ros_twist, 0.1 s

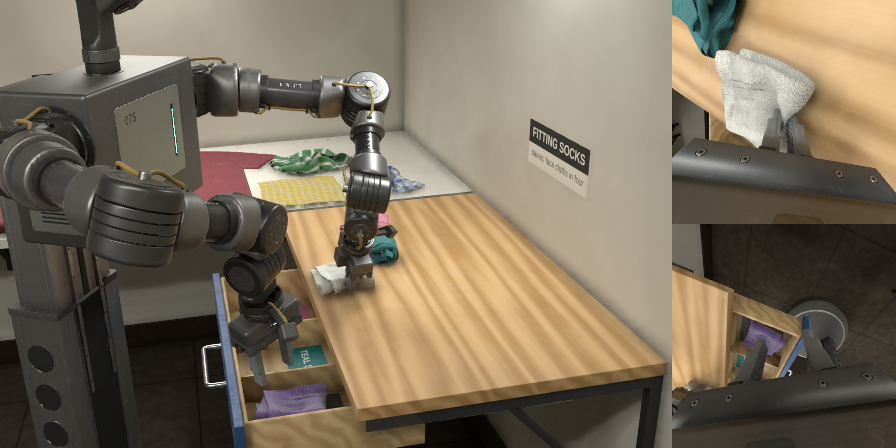R 428 -191 918, 0 21 -98, -46 -87 -18, 50. L 394 339 821, -25 36 -90, 51 -74 -44, 10. Base. Camera 893 -1212 1608, -30 88 -37, 95 31 -3

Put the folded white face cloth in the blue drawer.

right_twist: {linear: {x: 0.000, y: 0.000, z: 0.000}, angular: {x: 0.00, y: 0.00, z: 0.00}}
right_gripper: {position: 0.050}
left_twist: {linear: {x: -0.001, y: 0.004, z: 0.020}, angular: {x: 0.00, y: 0.00, z: 0.00}}
left_gripper: {position: 0.005}
cmd_vel: {linear: {x: 0.000, y: 0.000}, angular: {z: 0.00}}
